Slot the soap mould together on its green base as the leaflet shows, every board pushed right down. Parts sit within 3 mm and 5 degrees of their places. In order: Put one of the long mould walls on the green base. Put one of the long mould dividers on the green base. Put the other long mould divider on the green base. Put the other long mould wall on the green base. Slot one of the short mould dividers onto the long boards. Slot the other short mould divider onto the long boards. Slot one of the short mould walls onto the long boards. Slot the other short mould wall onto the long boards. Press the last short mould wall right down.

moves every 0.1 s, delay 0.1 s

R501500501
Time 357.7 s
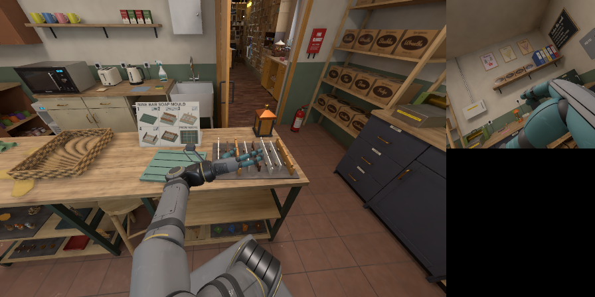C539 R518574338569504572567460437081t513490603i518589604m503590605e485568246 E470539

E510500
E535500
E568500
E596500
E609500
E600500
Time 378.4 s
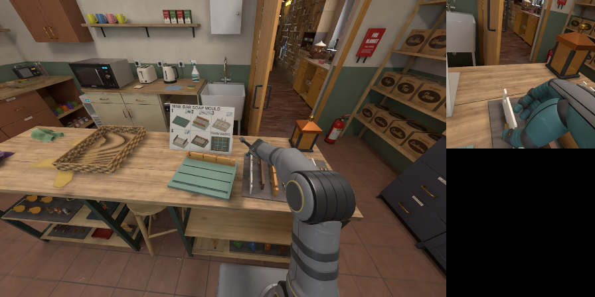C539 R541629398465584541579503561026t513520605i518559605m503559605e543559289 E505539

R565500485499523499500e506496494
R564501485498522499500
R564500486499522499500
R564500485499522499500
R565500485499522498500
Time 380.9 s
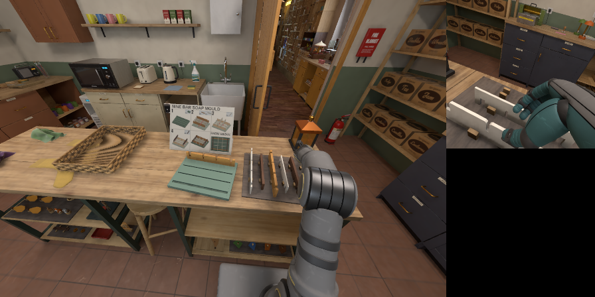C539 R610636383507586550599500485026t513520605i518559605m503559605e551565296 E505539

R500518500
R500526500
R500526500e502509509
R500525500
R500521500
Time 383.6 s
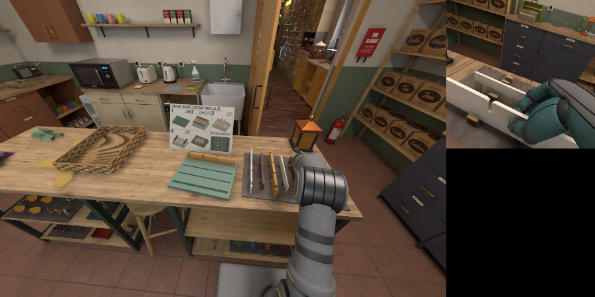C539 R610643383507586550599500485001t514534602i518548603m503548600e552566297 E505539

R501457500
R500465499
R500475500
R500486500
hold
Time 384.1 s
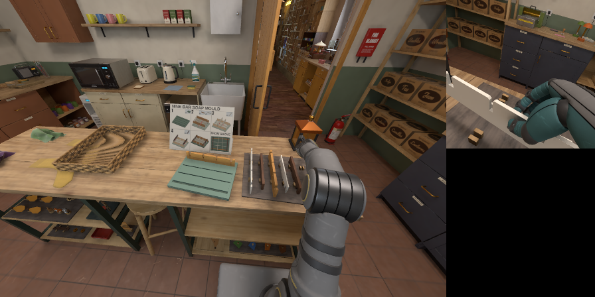C539 R610627383507586550599500485001t514534602i518548603m503547600e552562292 E505539

R500498500
hold
hold
R492500501500497500500
R483500502500494500500
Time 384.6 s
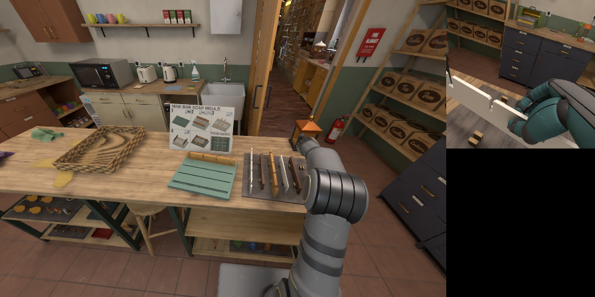C539 R610627383507586550599500485001t514534602i518548603m503547600e552562292 E505539

R468499503500489500500
R457499504500485501500
R446499505500481501500
R442499506500479501500
R439499506500479501500
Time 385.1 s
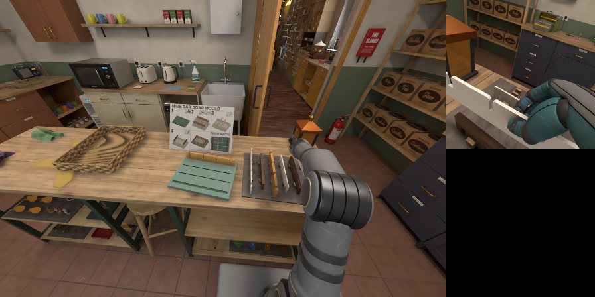C539 R593626385497586551600501505001t514534602i518548603m503547600e547558286 E505539

R438499506500479501500
R439500506500478501500
R438500507500478501500
R439500507500478501500
R439499507500478501500
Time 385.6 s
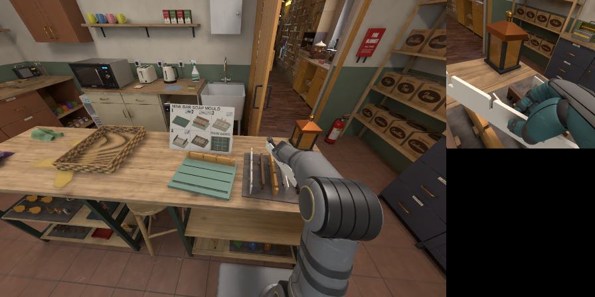C539 R565626387479586547593502537001t514534602i518548603m503547600e544556282 E505539

R439499507500478501500
R439499507500478501500
R438499507500478501500
R439499507500478502500
R439500507500479501500e502504510
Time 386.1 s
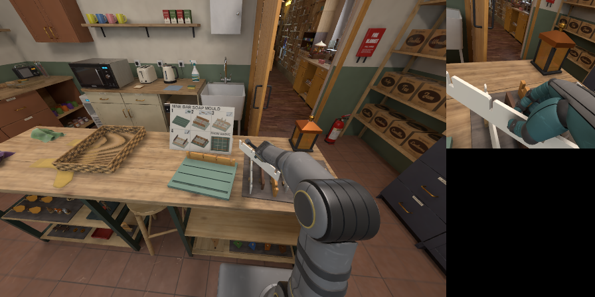C539 R536626390464586537575502566001t514534602i518548603m503547600e542556282 E505539

R439499507500479501500
R438499507500478501500
R438499508500478502500
R438499508500478502500
R439499508500478501500
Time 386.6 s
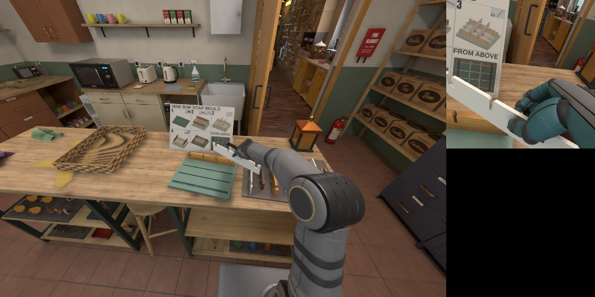C539 R508626393453585523550504587001t514534602i518548603m503547600e543559289 E505539

R439501507501478501500
R440504507501479501500
R447515506500482502500
R457524506500485502500
R474527504500490501500
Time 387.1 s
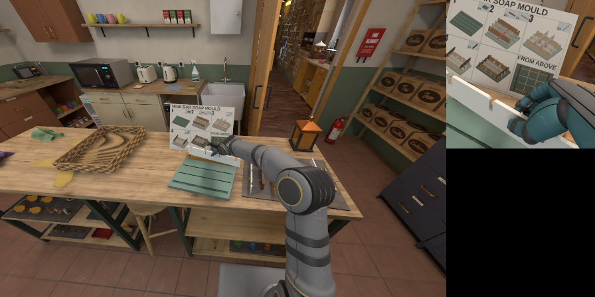C539 R482629395447585508520504598001t514534602i518548603m503547600e541569301 E505539

R487523502
R496514500
hold
hold
hold
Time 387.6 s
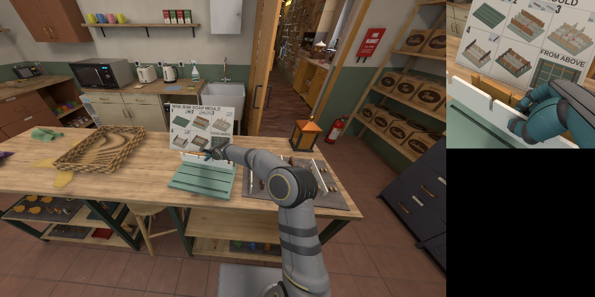C539 R477637396446584504514504599001t514534602i518548603m503547600e540572304 E505539

hold
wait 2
R502499500
hold
hold
R501499500
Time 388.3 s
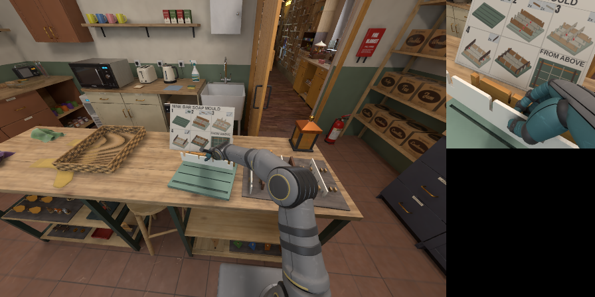C539 R477637396446584504514504599001t514534602i518548603m503547600e540572304 E505539

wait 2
R501505500500500499500
R501511499499499498500
R501516499499499497500
R502516499498499497500
R502513500499500498500
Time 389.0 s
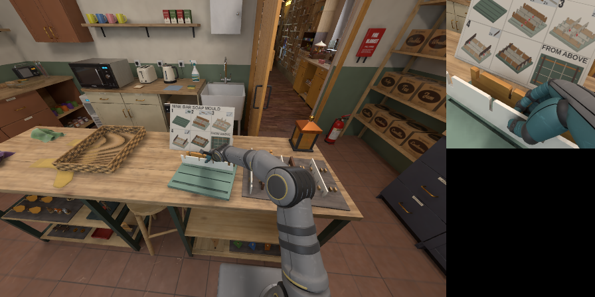C539 R477642396449586503513505599001t514534602i518548603m503547600e539573305 E505539

R501509500
R499506500
R499505500
R498504501
R498503501500500501500
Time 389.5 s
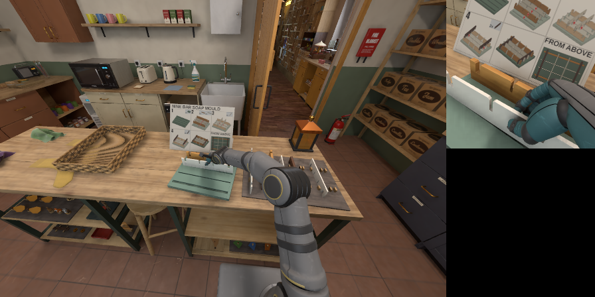C539 R477645396450586502513505599001t514534602i518548603m503547600e537574306 E505539

R499504501500500502500
R501505500501500503500
R502506499501500503500
R502505499501500503500
hold
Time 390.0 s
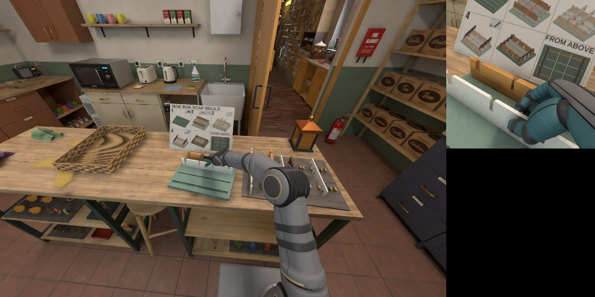C539 R477647396446584503513505599001t514534602i518548603m503547600e538575307 E505539

hold
R501500500
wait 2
Rt500503499i500498499m500499499
R501499500t499500500i500499500m500499500
Rt500499500i500501500m500501500
R501498500t500498500i500502500m500502500
Rt500498500i500503500m500503500
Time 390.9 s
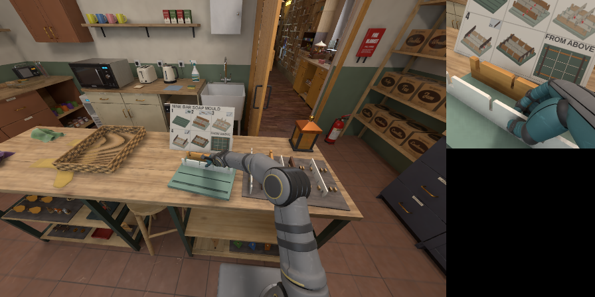C539 R477648396446584503513505599003t514533603i519549603m503548600e538575307 E505539

R501496500t500497500i500503500m500503500
R501489500t500493501i500504501m500504502
R501480500t499492501i500505501m500505503
R504466499500503500500t499492501i499505502m500505504
R509457499500506500500t499494501m500505503e505483485
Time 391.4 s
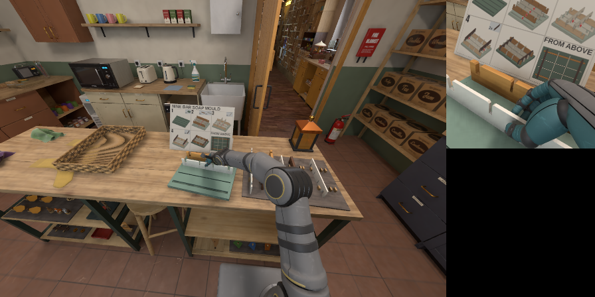C539 R477643396446584503513505599016t513526603i519555604m503554602e539573305 E505539

R517459498500512499500i499503501e500479480
R524470498500517499500m500503501
R528483498499521499500t500499500
R530491498499522499500t500499500
R531496498500523499500
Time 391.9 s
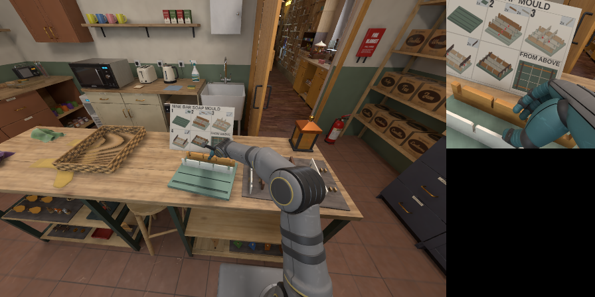C539 R486630395449585515535505594025t513521604i517558605m503558605e537565296 E505539

R531498498500523499500
R530499498500523499500
R530499498500523499500
R530500498500523498500
R530500498500523498500
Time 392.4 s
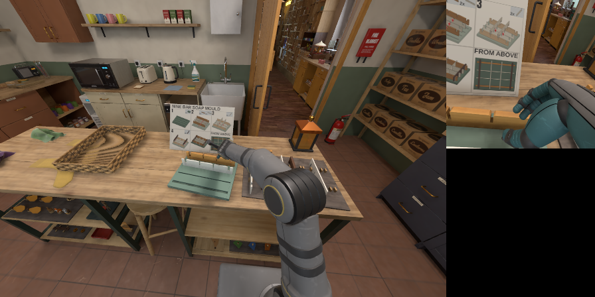C539 R499629395458585531565504576026t513520604i517558605m503559605e531561291 E505539

R530500499500522498500
R530499499500522499500
R530500499499522499500
R530500498499523499500
R529500498499523499500
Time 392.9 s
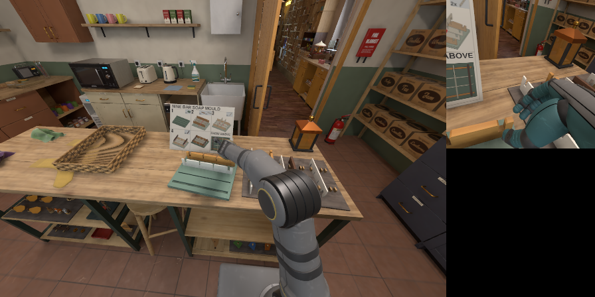C539 R513629395472586543587503550026t513520604i517558605m503559605e529562291 E505539

R529500499500523499500
R529501499500522498500
R529502499500522498500
R529502499500522499500
R529504499500523499500
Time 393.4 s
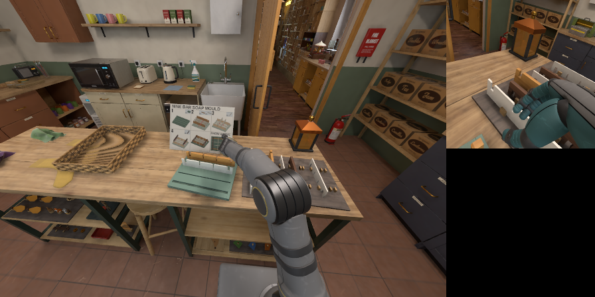C539 R526630394490586549599502517026t513520604i517558605m503559605e527565294 E505539

R528507500499522499500
R526509500499520499500
R520512500500515499500
R514513500500510499500
R507510500
